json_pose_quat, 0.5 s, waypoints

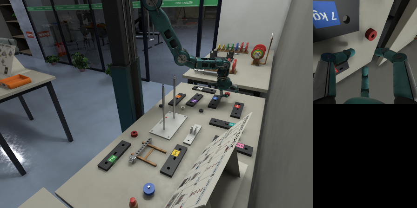R 562 171 67, 49 47 -73, 53 50 68, 57, tips 0 -37 152, 32 18 153, -32 18 153. Base. Camera 377 -1005 636, -25 82 -51, 96 26 -4
{"arm": {"position": [0.562, 0.171, 0.067], "rotation": [0.143, 0.368, 0.854, 0.338], "gripper": 0.057, "thumb": [0.000, -0.037, 0.152], "index": [0.032, 0.018, 0.153], "middle": [-0.032, 0.018, 0.153]}, "base": [0.000, 0.000, 0.000]}

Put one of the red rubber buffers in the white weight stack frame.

{"arm": {"position": [0.555, 0.220, 0.092], "rotation": [0.229, 0.585, 0.725, 0.281], "thumb": [0.000, -0.037, 0.153]}, "base": [0.000, 0.000, 0.001]}
